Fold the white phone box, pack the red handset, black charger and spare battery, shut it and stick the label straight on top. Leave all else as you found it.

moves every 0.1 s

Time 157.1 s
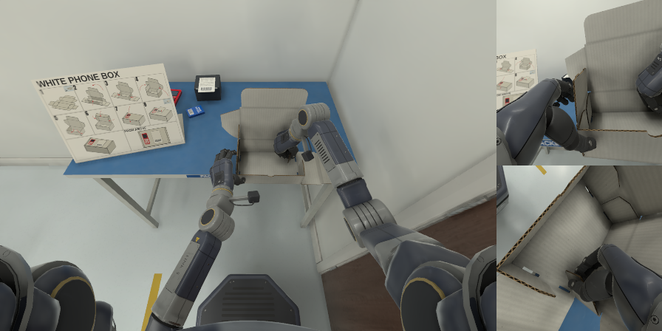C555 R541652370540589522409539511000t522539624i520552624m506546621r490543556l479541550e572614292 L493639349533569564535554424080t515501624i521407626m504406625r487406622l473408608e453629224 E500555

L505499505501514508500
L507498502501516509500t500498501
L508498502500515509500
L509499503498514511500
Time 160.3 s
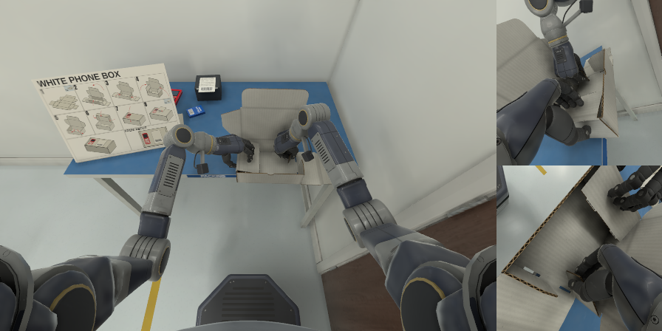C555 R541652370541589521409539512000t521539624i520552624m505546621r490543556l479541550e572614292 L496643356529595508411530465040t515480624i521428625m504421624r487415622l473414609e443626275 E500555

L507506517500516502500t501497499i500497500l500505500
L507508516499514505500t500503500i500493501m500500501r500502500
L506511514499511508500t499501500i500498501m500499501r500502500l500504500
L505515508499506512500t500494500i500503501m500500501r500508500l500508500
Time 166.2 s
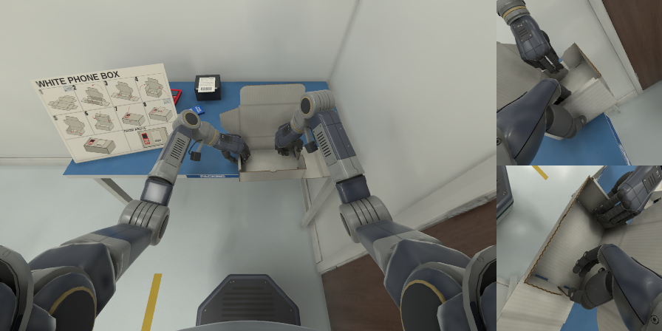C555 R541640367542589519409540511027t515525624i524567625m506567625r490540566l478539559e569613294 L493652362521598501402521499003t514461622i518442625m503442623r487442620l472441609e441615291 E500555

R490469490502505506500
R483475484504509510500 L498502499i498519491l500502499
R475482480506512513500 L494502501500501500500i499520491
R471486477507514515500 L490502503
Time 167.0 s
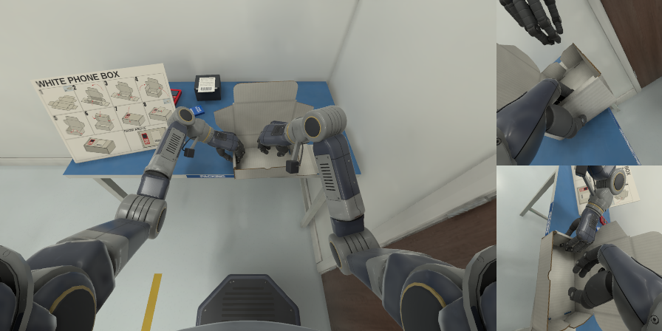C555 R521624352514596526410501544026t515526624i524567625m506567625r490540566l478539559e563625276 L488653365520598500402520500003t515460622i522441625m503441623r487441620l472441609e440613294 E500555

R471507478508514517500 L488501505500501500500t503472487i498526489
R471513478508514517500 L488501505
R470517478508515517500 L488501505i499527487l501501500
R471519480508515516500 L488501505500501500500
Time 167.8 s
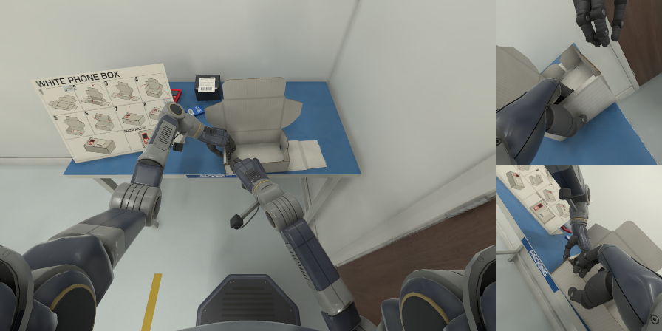C555 R495638338483586548450451571026t515526624i524567625m506567625r490540566l478539559e557631232 L479652369521598499402521502003t515459623i522441626m503442624r488442620l473442609e438608299 E500555

R481520500506510512500
R484517501506508510500
R486515502505507509500
R487515502504507509500
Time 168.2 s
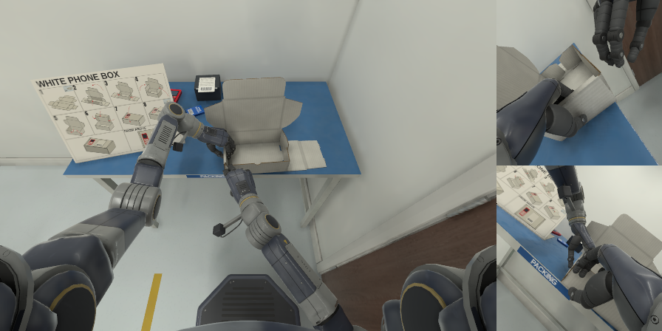C555 R486647339476577559471437572026t515526624i524567625m506567625r490540566l478539559e555630229 L479652369521598499402521502003t515459623i522441626m503442624r488442620l473442609e438608299 E500555

R490510501503506507500
R495503500 Lt502473486i497526487m501511494
hold
hold
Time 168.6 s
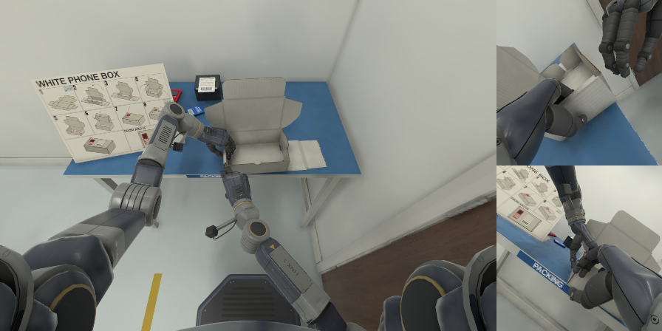C555 R483649339475574562479433572026t515526624i524567625m506567625r490540566l478539559e554630230 L479652369521598499402521502003t516460623i523441626m503442623r488442620l473442609e438608299 E500555

hold
hold
R503499503499499499500
R506498505497499499500
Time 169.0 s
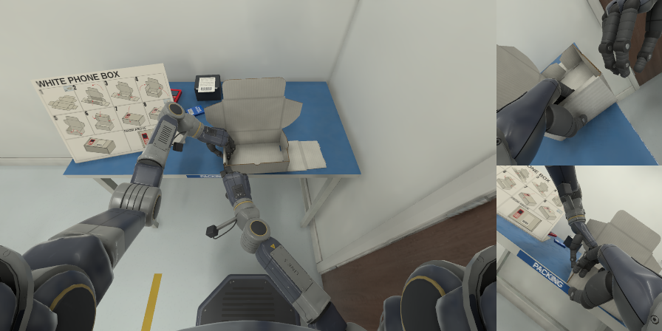C555 R484649340475575561478434572026t515526624i524567625m506567625r490540566l478539559e554631230 L479652370521598499402521502003t516460623i523442626m503442623r488442620l473442609e438608299 E500555

R507496506497499499500
R506496506497498498500
R506497506496498498500
R505497506496498498500
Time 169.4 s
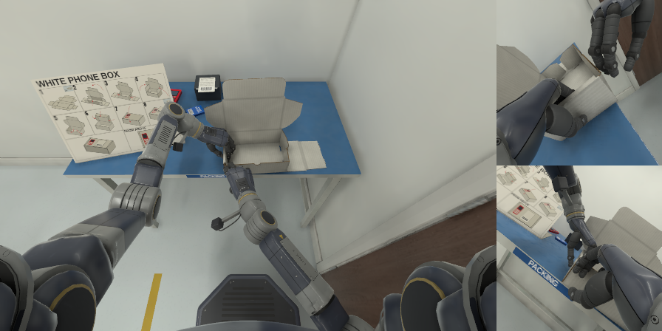C555 R486648342475579556475438575026t515526624i524567625m506566625r490540566l478539559e555631233 L479652370521598499402521502003t516460623i523442626m503442623r488442620l473442609e438608299 E500555

R506497507496499498500
R506497506497499499500m500502500
R504497504498499499500
Rm500504501
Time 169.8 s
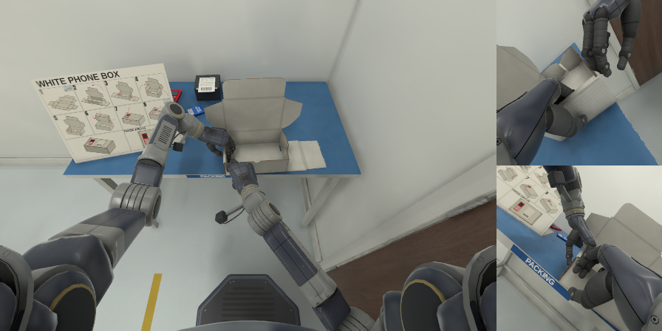C555 R488647344476582552472443577025t515526624i524567625m507564624r490540566l478539559e557632237 L479652370521598499402521502003t516460623i523442626m503442623r488442620l473442609e438608299 E500555

R501499500
Rm499505501 Lt502473487i496526487l501502499
Rm499506501
hold
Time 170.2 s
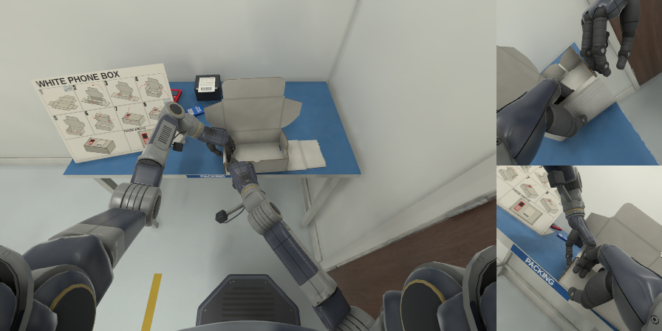C555 R488647344476582552472443577025t515526624i524567625m506566625r490540566l478539559e557632237 L479652370521598500402521502003t516460623i522442626m503442623r488442620l474443608e438608299 E500555

Lm501511494l501500500
R500499499
R499493496499502500500m500505502
R498486493498505499500
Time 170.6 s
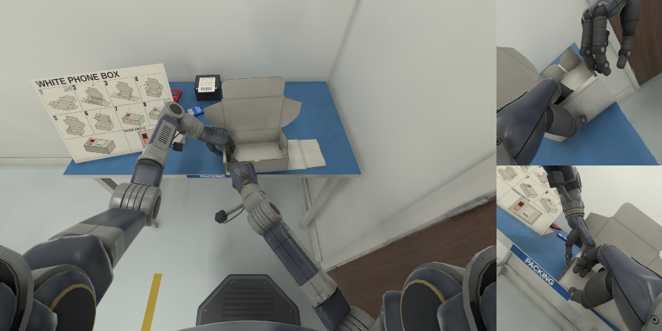C555 R488646344476582552473443578027t515526624i524567625m506569625r490540566l478539559e557632237 L479652370521598499402521502003t515460623i521441626m503442623r488442620l474442609e438608299 E500555

R494484497495510498500m501502501
R491484504494514497500m501497499
R492484509494516496500
R492485510494515496500m500497499e496487572
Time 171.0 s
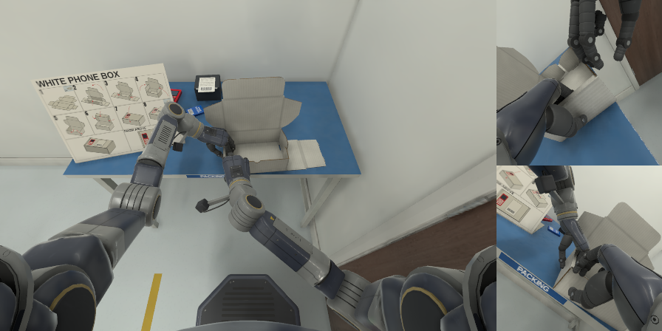C555 R486640345487586549484449585027t515526624i524567625m507570626r490540566l478539559e560631258 L479652370521598499402521502003t515460623i521442626m503442623r488443620l474442609e438608299 E500555

R493490512496511497500
R495498515498506498500 Lt503473487i498527487l499500500
R498505510
R500510504499500500500
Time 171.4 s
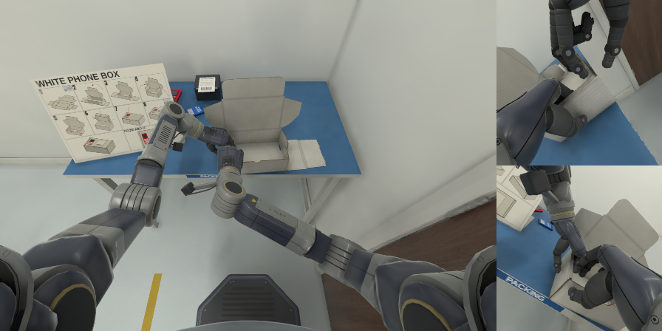C555 R484638350497589546494454589026t515526624i524567625m507568625r490540566l478539559e557627273 L479652369521598499402521502003t515460623i521442626m503442623r488443620l474442609e438608298 E500555

R501513500
R501512499
R501511499
Lr499501500
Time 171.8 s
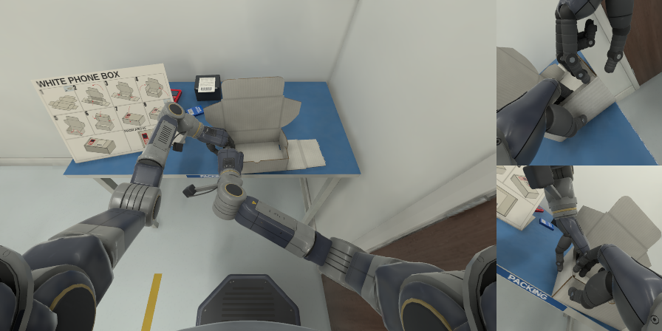C555 R483640351496588547494453588027t515526624i524569625m507568625r490540566l478539559e557627273 L479653370521598500402521502003t515460623i521442626m503442623r488443620l473442609e438608299 E500555

Ri500498501
hold
Ri500498501
Ri501498500
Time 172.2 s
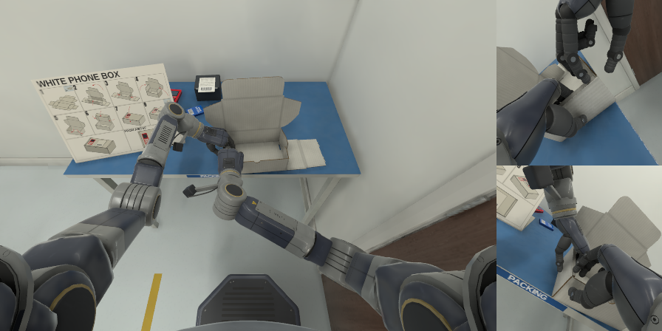C555 R483640351496588547494453588027t515526624i523568626m507568625r490540566l478539559e557627272 L479653370521598500402521502003t515460623i521442626m503442623r487442620l473442609e438608299 E500555

Lt503479491i499521491m501509496
R501511500i501497500 Lt501493498i500507498m501503499
R501512500i500497500 Lt500501500i500499500m500499500r500499500l500499500
Lt500502500i501498500m500498500r500497500l500497500
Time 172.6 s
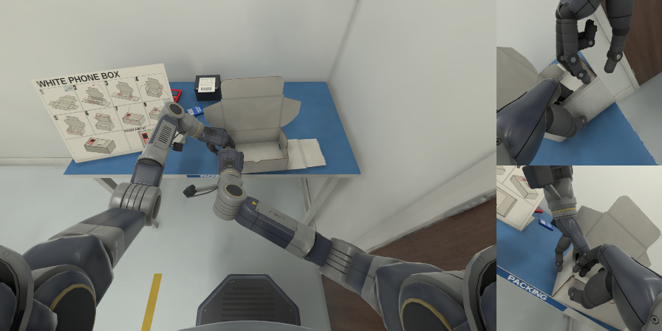C555 R483640351496588548494452588027t515526624i524568625m507568625r490540566l478539559e557627272 L479652370521598500402521502005t515461623i520440626m504442624r487442620l473442609e438608300 E500555

R501513501 L500500500t500499500i500500499m500500499r500499500l500499500
R501513501 Lt501500500i500500499m500499500r500499500l500498500
R501514500 Lt500507500i500494500m500494500r500494500l500494500
Ri500497500 Lt501511500i500492500m500490501r500494501l500492500
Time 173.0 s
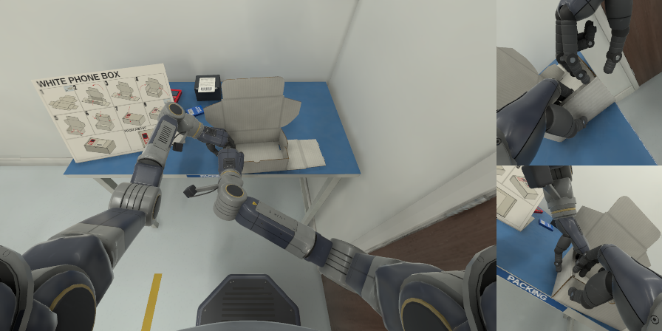C555 R483640351496588548494452587027t515526624i524568625m507568625r490540566l478539559e557627272 L479653370521598499402521502008t515463624i520439626m503440623r487441620l473440609e438608300 E500555

Li500494499m500492501r500494501
Ri500496500 Lt500505501i500499500m501498502l499496500
hold
hold
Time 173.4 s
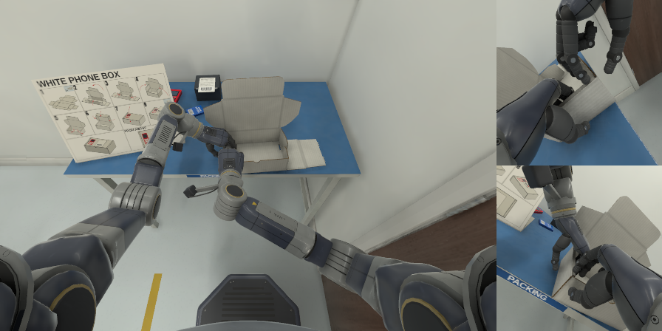C555 R483640352495588548494452587027t515526624i524568625m507568625r490540566l478539559e557628272 L479652370521598499402521502025t515473624i520433626m504432625r487434621l472432609e438608300 E500555

Lm500501500
Ri499495500 L500500501
hold
L500500501
Ri500495500
hold
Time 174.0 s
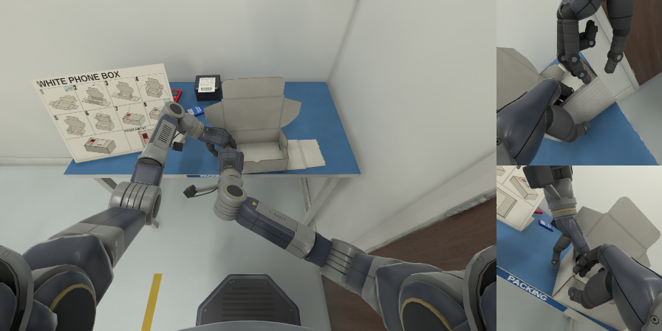C555 R483640352495587548494452587027t515526624i523568626m507568625r490540566l478539559e557628272 L479652370521598500402521502024t515473624i520433626m504433626r487434621l472431609e438607300 E500555

hold
R501504498
R503494495t500496500i500500499m500504500
R509486488496499499500t500490500i500505499m500510500
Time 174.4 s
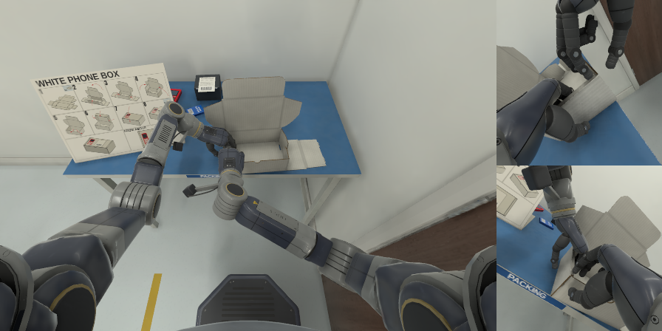C555 R484639349497589545494455589028t515525624i524566625m507570625r490540566l478539559e557627271 L479653370521598499402521502024t515473624i520433626m504433626r487434621l472431609e438607299 E500555

R518481479497498500500t500497500i500504499m500503500 L500496498500500501500t500501500i501499500m500499500r500498500l500499500
R530484473496497500500t500491500i500512500m500508500 L502483496501497505500
R539490474495495500500t500497500i500505500m500502500 L504470495500494508500t500503500i500498500m500498500r500497500l500497500
R545496480494495501500t500489500i500512500m500511500 L504464495500493510500t500502500
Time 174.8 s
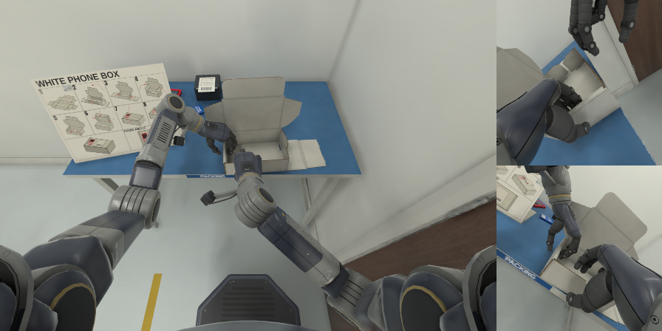C555 R498633339493592539488461591046t515516624i524577625m507577625r490540566l478539559e560631255 L479644369513599500401513497027t515474624i521432626m504432626r487431621l472429609e437609297 E500555

R549499485494496501500t500487500i500513500m500512500 L506466497500493510500t500503500i500497500m500497500r500497500l500497500
R551501489495496500500t500489500 L514476501499493507500t500503500i500496500m500496500r500497500l500497500
R552503491495495500500 L523486504499495505500m500497500
R553504491495495500500 L530494506500496504500t500506500i500495500m500495500r500495500l500495500
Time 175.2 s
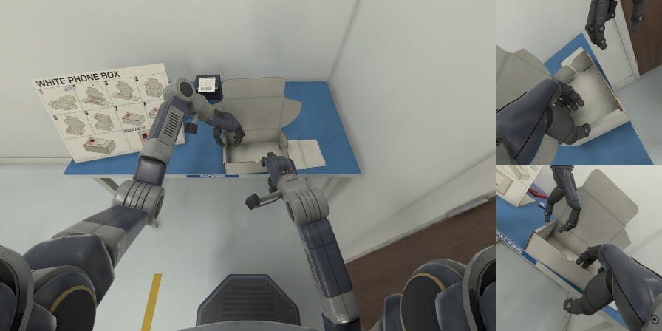C555 R521634334490595530483468593069t515505624i524589625m507589625r490540566l478539559e552630230 L486635370502600500401502488034t515477624i521428626m504428626r487428621l472426609e440607300 E500555

R553504491495495500500 L533500506499496502500t500503500i500498500m500498500r500497500l500497500
R552504490495495501500 L532507502497496501500t500506500i500494500m500494500r500494500l500494500
R551503490495495501500 L528513498496497500500t500502500i500498500m500498500r500498500l500498500
R550503490495495500500 L524519493493498499500t500506500i500494500m500494500r501494500l501495500
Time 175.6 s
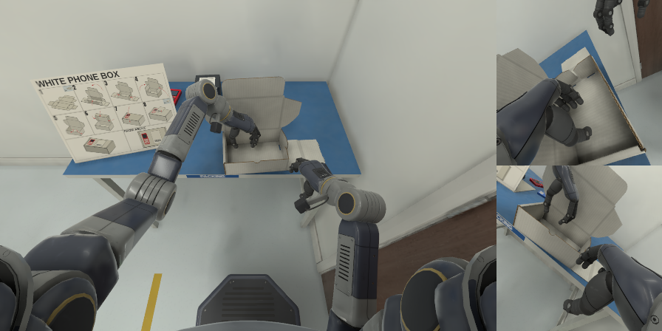C555 R543636330487597522477475594070t515505624i524589625m507589625r490540566l478539559e546629227 L499639371501600494402500482044t515483624i521423626m504423626r487423621l472421609e446605302 E500555

R551502491494495500500 L521523489491498498500t500503500i500498500m500498500r501498500l500498500
R551503491494495501500 L518524488493498498500t500505500i500495500m500495500r500495500l500495500
R548503491495495501500 L514525486494499499500
R529502494 L509524485e501508493
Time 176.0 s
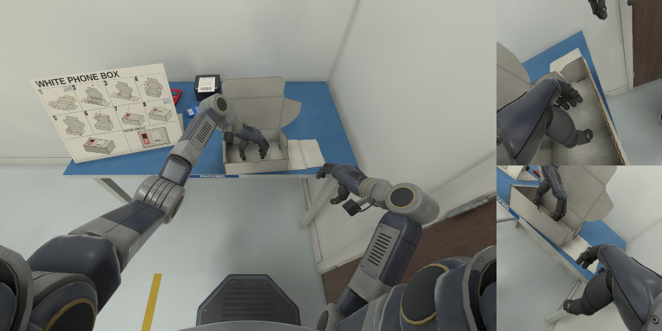C555 R564637326485598514470482594070t515505624i524589625m507589625r490540566l478539559e549632238 L506650365503599483402499480054t514487624i521419626m504418626r487418621l472416609e450606301 E500555

R509500497 L504521485499500499500
L500512490
hold
hold
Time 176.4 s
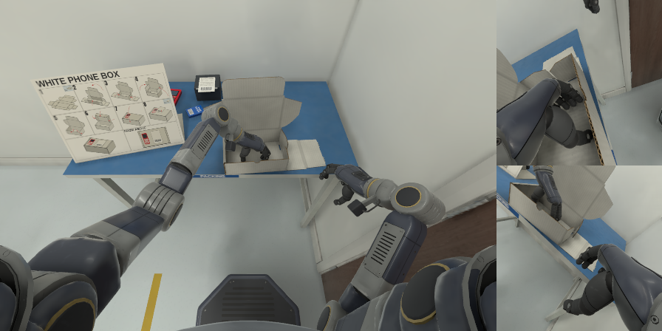C555 R565637326485598514470482594070t515505624i524589625m507589625r490540566l478539559e551632240 L507654362504599483402500480055t514488624i521418626m504418626r487418621l472416609e450609298 E500555

hold
L500500499
hold
L499500498
R499500499 L499499498
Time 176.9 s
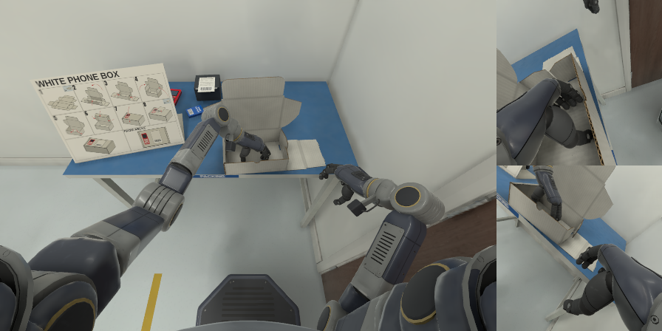C555 R565637326485598514470482594070t515505624i524589625m507589625r490540566l478539559e550632239 L507655362503599483402500480055t514488624i521418626m504418626r487418621l472416609e450610298 E500555

R499500500499500500500 L499499498
hold
hold
hold
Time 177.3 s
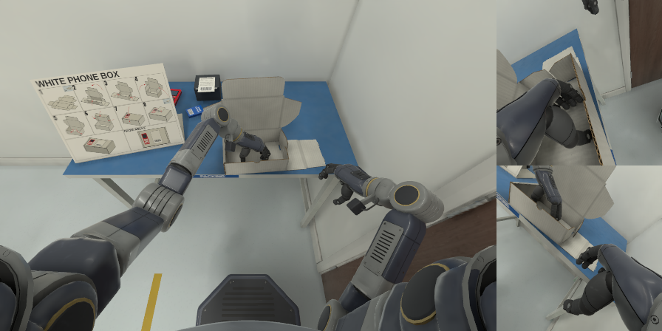C555 R565637326485598513470483594070t515505624i524589625m507589625r490540566l478539559e551632240 L507654362503599483402500480055t514488624i521418626m504418626r487418621l472416609e450610298 E500555

L500500490
L500500482500501500500
L498500481500503500500
L497500484500504500500
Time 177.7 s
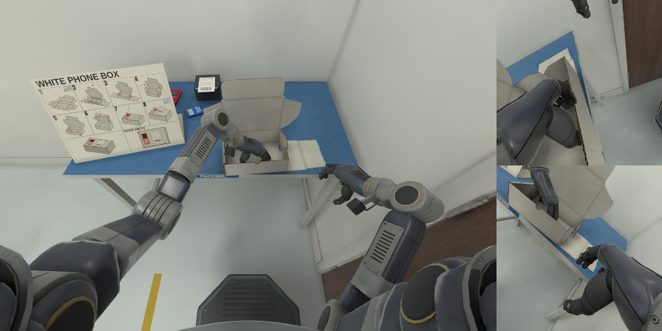C555 R565637326485598513470483594070t515505624i524589625m507589625r490540566l478539559e551632240 L507655356503599483402500482055t514488624i521418626m504418626r487418621l472416609e448614294 E500555

L497500484500505500500
L498500484500505500500t501501500
L498500484499505500500i500501499
L496499488500504500500
